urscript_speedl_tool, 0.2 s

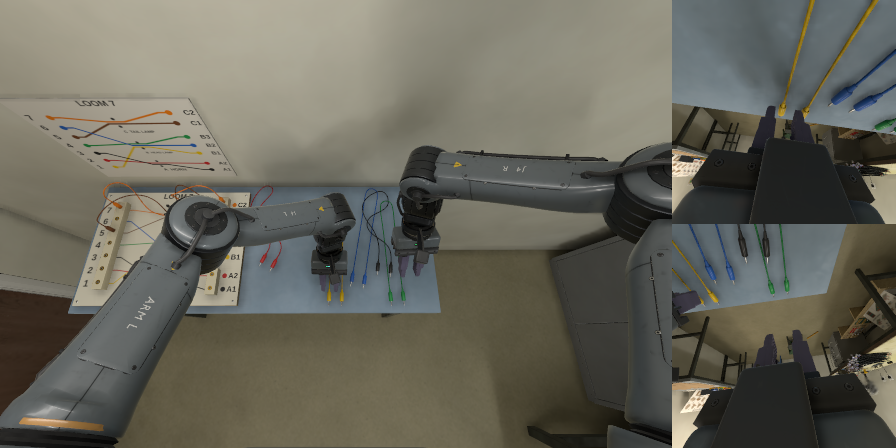R 180 681 145, 4 87 -50, 100 0 7, 25. L -18 823 128, -1 87 -50, 100 0 -3, 25. Base. Head 0 69. Camera 862, 0 93 36, 100 0 0

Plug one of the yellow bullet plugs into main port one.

speedl(in_tool([0.000, 0.000, 0.000, 0.00, 0.00, 0.00]), a=5) # right
rq_move(187) # right
speedl(in_tool([-0.030, -0.002, 0.094, 0.00, 0.00, 0.00]), a=5) # left
rq_move(186) # left
set_base([0.000, 0.000, 0.00])
set_head([0.00, 0.00])
